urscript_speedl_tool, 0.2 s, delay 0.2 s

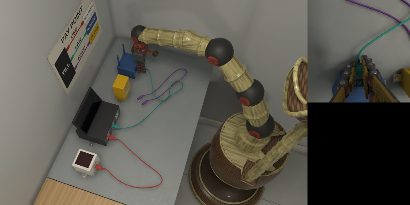R -73 1353 935, 1 100 1, -31 1 -95, 14. Camera 1408, -1 88 47, 100 1 0

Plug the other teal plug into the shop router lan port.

speedl(in_tool([0.016, 0.002, 0.002, 0.00, 0.00, 0.00]), a=5)
rq_move(240)
